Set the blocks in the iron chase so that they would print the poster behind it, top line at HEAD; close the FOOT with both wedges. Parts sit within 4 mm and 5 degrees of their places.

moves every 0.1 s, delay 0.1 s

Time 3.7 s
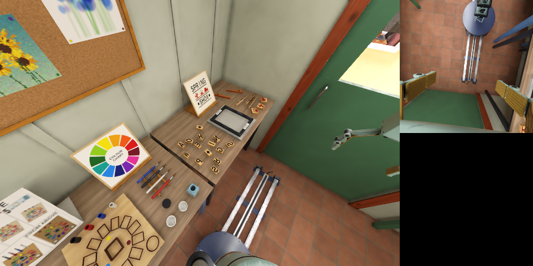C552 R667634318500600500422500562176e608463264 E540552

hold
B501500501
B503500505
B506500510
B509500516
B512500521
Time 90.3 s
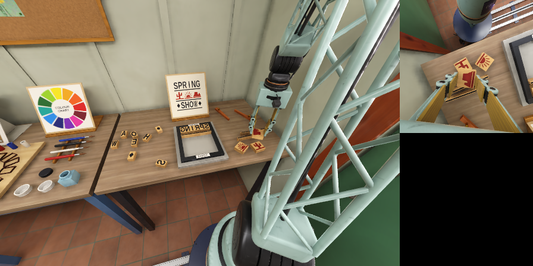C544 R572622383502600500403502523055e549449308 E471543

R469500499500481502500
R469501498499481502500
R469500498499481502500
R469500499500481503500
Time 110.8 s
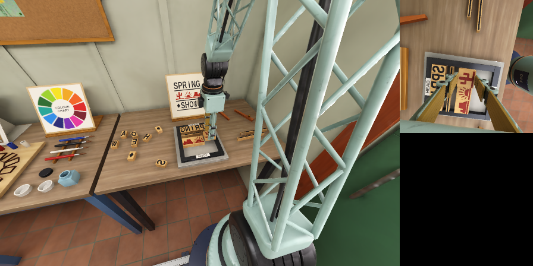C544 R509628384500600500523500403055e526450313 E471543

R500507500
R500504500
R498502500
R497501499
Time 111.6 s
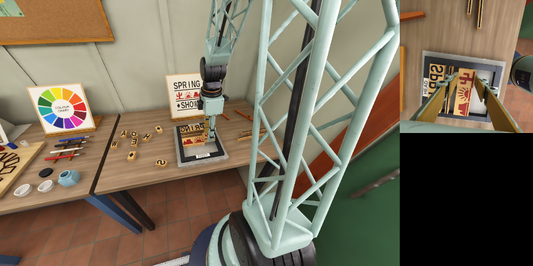C544 R508631384500600500523500403055e525451316 E471543

R500507500
R501508499
R501506500
R500504500
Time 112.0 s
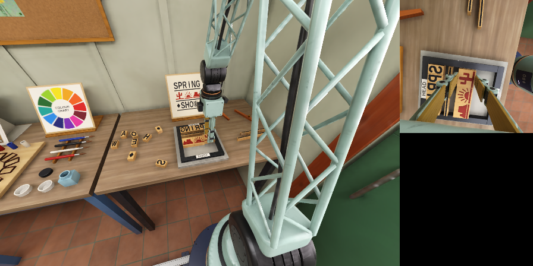C544 R508634384500600500523500403055e524452319 E471543

R500502500
hold
hold
R500500500500500500513
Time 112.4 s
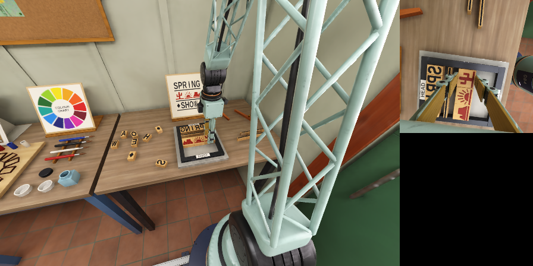C544 R508635384500600500523500403055e524453320 E471543

hold
hold
hold
R500499500
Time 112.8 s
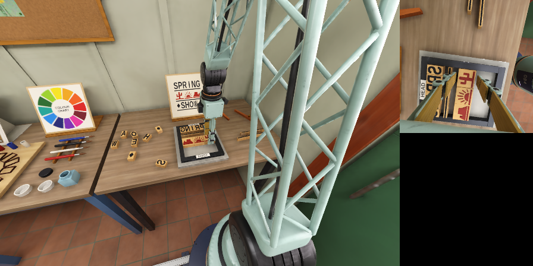C544 R508635384500600500523500403068e524453320 E471543

R500494500
R500488500
R500484500
R500485500
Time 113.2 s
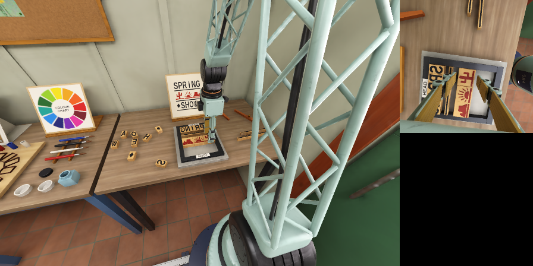C544 R508631384500600500523500403068e524452317 E471543

R500491500
R500497500
hold
hold
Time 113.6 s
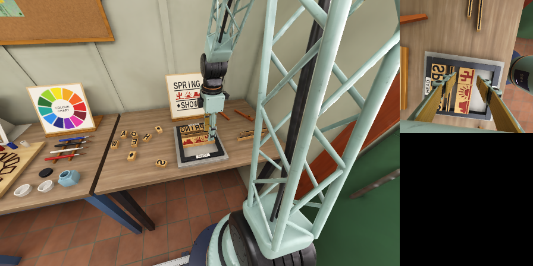C544 R508628384500600500523500403068e525450313 E471543

R511501503500500500460
R523501507500500500460
R535500511500500500460
R542500512500500500468
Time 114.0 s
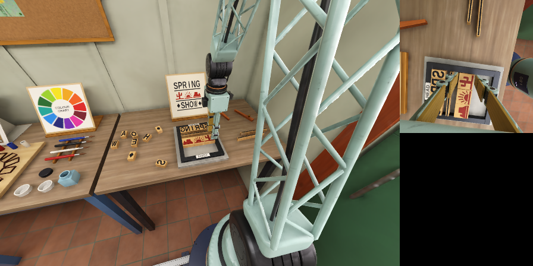C544 R515628386499600500523500403048e527451315 E471543

R546501513
R546501514
R546501514
R546502513
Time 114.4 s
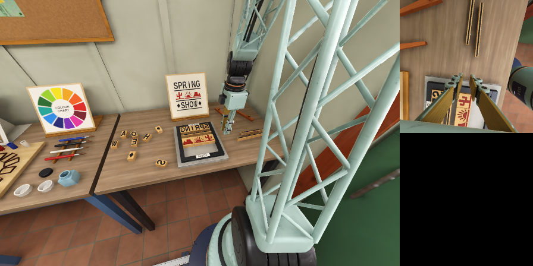C544 R534628393497600499523500403023e536452319 E471543

R546502513501499497500
R546501514
R546502513
R546503514500500497500
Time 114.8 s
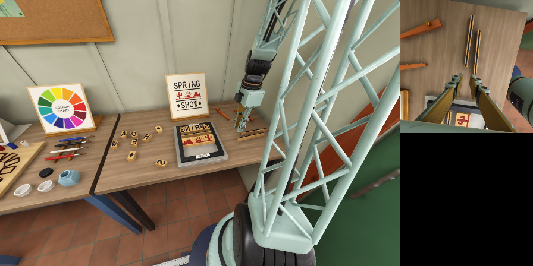C544 R554629399497600500524501403023e544453323 E471543

R545504513
R543504513
R536505511
R528505508
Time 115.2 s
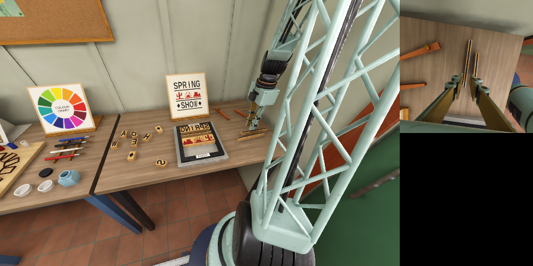C544 R573631405498600499524500403023e554457329 E471543

R518507505
R510508503
R504508502
R501507500
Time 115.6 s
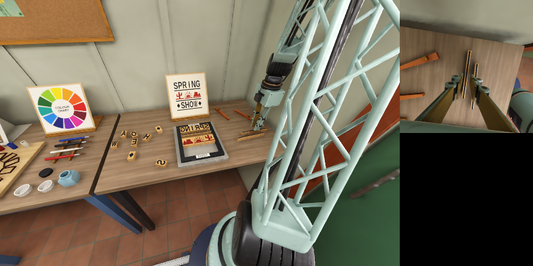C544 R580634407499600500524500403023e558459334 E471543

hold
hold
hold
R500504501
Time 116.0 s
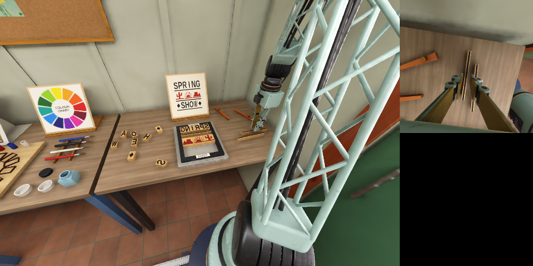C544 R580635407500600500524500403023e558460335 E471543

R501508501500499500500
R501511501
R500510500
R500508500
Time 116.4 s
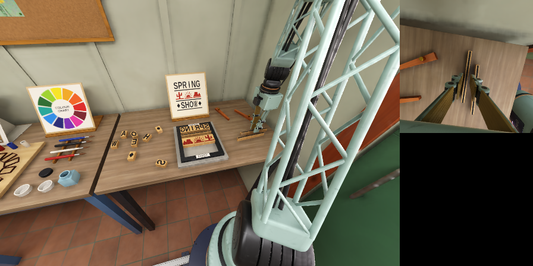C544 R580639407500600500525500403023e559461337 E471543

R500505500
hold
hold
hold
R500500500500500500477
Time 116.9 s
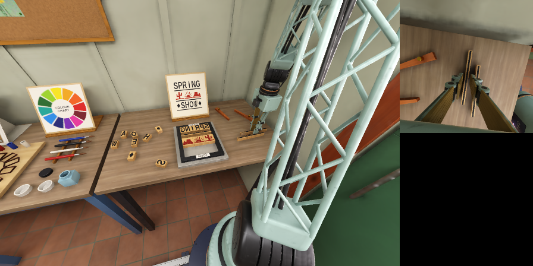C544 R580641407500600500525500403023e559462339 E471543

hold
hold
hold
hold
hold
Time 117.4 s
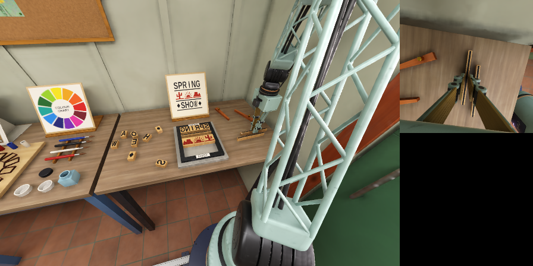C544 R580640407500600500525500403011e559462339 E471543

hold
hold
R500491500
R499480500
R493468497
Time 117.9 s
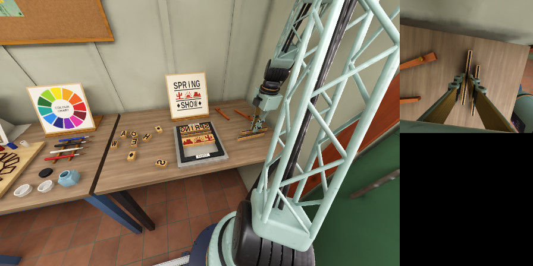C544 R580638407500600500525500403011e559461338 E471543

R485463494
R471468488
R459480484
R452492481499501501500
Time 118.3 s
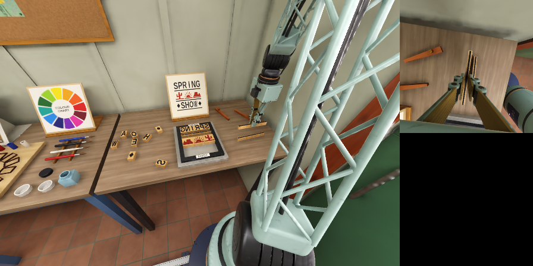C544 R568623402501600501525501403011e550453322 E471543

R449497479
R449500480
R449500479
R449501479
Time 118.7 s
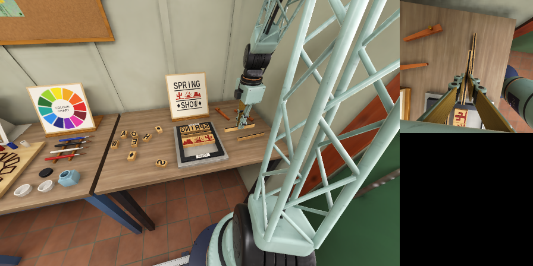C544 R546622393502600501524500403011e540450313 E471543

R448501479
R449501480
R449500479
R449501479
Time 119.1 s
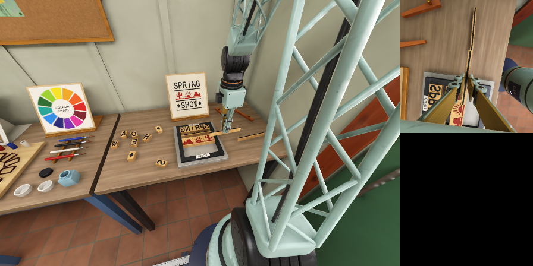C544 R524622384503600501524500403011e532448307 E471543

R449501479
R453501481
R458501482498501503500
R466504486
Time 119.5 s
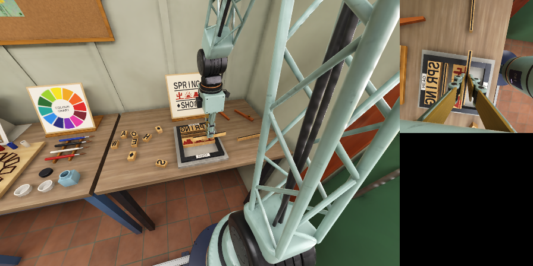C544 R504622375503600501523501403011e525447302 E471543

R473507489
R484510494
R493512497
R498511499
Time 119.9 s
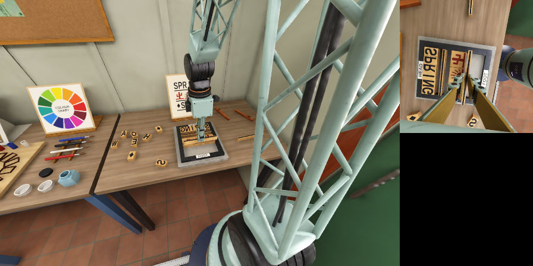C544 R496626372501600500523500403011e522448305 E471543

R499507500
R500503500
hold
hold
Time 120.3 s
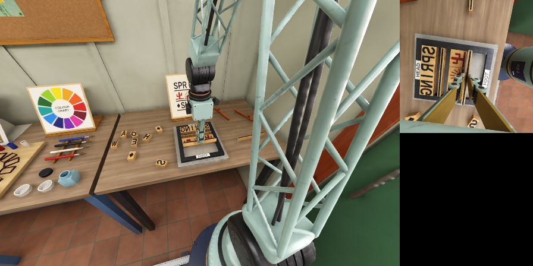C544 R496628372500600500523500403011e521449306 E471543

hold
R500506500
R500511501
R499509506
R498502511
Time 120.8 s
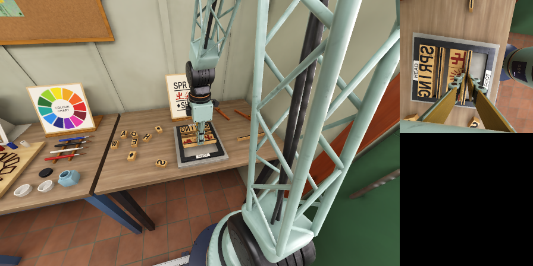C544 R496631372500600499523499403011e520449309 E471543

R497500515
R497500515
R497500515
R497500514502500500500
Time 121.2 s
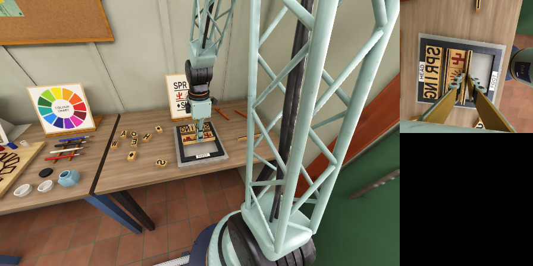C544 R495631378500600499523499403011e519451314 E471543

R497500511
R498499506
hold
R500500500
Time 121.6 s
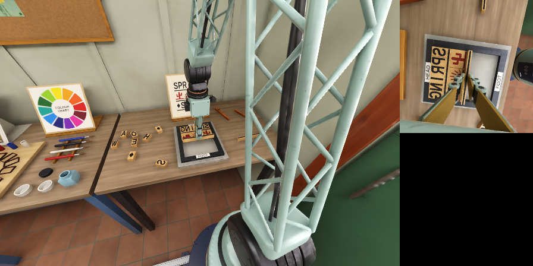C544 R494631382501600500523500403011e518452316 E471543

R501499494501500499500
R502499488501500498500
R502501489501500498500
R500502495500500498500
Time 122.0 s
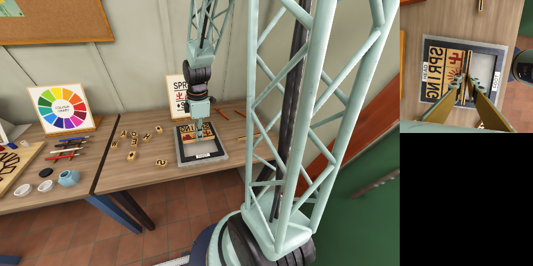C544 R494631379502600502523501403011e518451314 E471543

R499502498
R498501499
R499501500499500501500
hold
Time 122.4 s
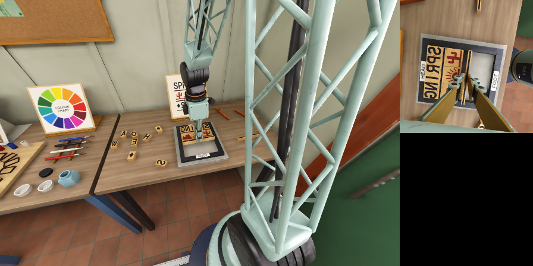C544 R494632378504600501523500403011e517451314 E471543

R501502500499500503500
R501503500
R501506500500500502500
R500507500
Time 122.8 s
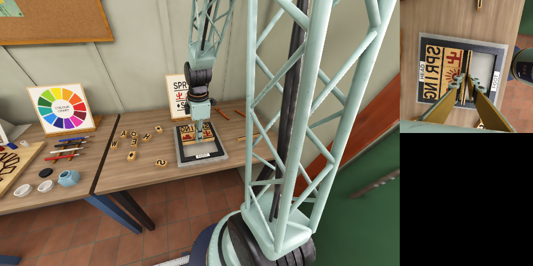C544 R494633378500600500523500403011e518451315 E471543

R501506500
R500504500
R500502500
hold
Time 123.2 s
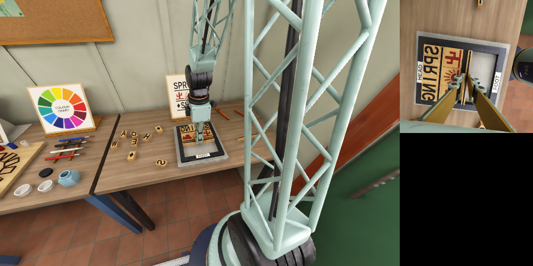C544 R494635378500600500523500403011e517452317 E471543

hold
hold
R500500500500500500510
R500500500500500500505
hold
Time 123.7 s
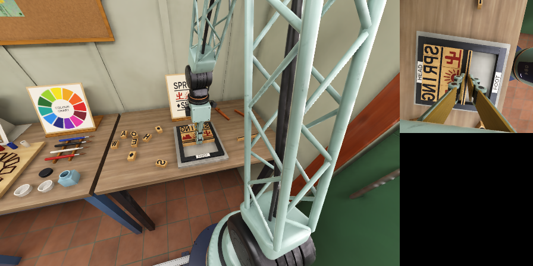C544 R494636378500600500523500403011e517452317 E471543

hold
hold
hold
R500497500
R500491500
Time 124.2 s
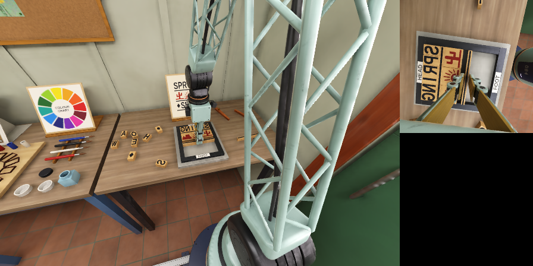C544 R494635378500600500523500403016e517452317 E471543

R500486500
R500484500
R500487500
hold
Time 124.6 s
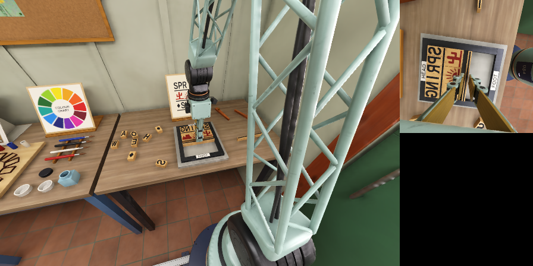C544 R494630378500600501523501403016e519450312 E471543

hold
hold
hold
R489501498500501500540
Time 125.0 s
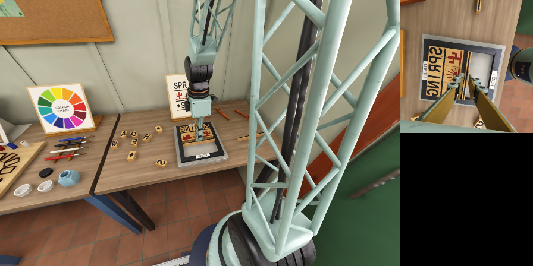C544 R494629378500600500523500403016e520450311 E471543

R477502494500501500540
R464501491500501500540
R456500490500502500540
R450500488499502501527
